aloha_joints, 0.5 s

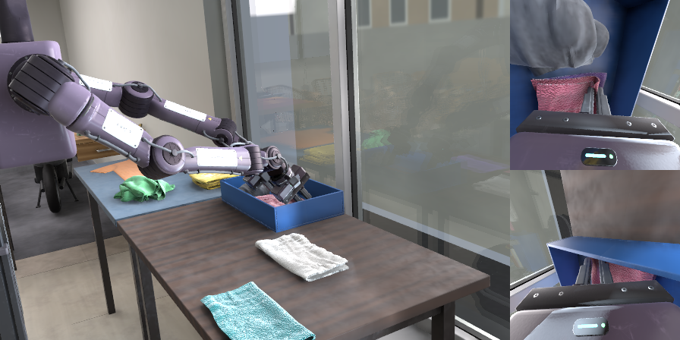R joints 46 -3 -27 36 -2 -44 -61, 768 -94 47, 62 0 -79, -79 0 -62, 14. L joints 75 -1 -123 26 -31 -5 41, 770 101 42, 61 0 -79, 79 -1 61, 5. Torso joints 788. Base. Camera -12 -1352 544, 42 87 -25, 89 -45 -8
[1.301, -0.021, -2.138, 0.456, -0.538, -0.080, 0.716, 0.05, 0.810, -0.050, -0.475, 0.627, -0.029, -0.772, -1.069, 0.13, 0.788, 0.000, 0.000, 0.000]

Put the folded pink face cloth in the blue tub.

[1.341, 0.022, -2.127, 0.549, -0.526, -0.136, 0.728, 0.26, 0.799, -0.036, -0.484, 0.680, -0.019, -0.780, -1.067, 0.25, 0.788, 0.000, 0.000, 0.000]
